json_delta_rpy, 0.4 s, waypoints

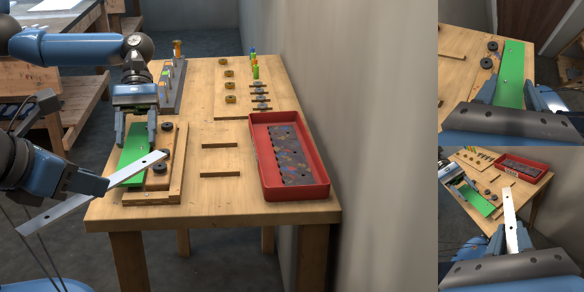R 553 -130 134, 25 72 -64, 94 -33 0, 25. L 466 142 51, 27 -71 -65, -94 -35 0, 56. Base. Camera 928 -584 492, -31 82 -48, 94 33 -4

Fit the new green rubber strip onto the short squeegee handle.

{"right": {"position": {"x": 0.2, "y": 0.0, "z": 0.6}, "rotation": {"roll": 0.1, "pitch": 0.0, "yaw": 0.0}, "grip": 0.00}, "left": {"position": {"x": -0.6, "y": -0.4, "z": 0.7}, "rotation": {"roll": 0.0, "pitch": -0.1, "yaw": 0.0}, "grip": 0.73}}
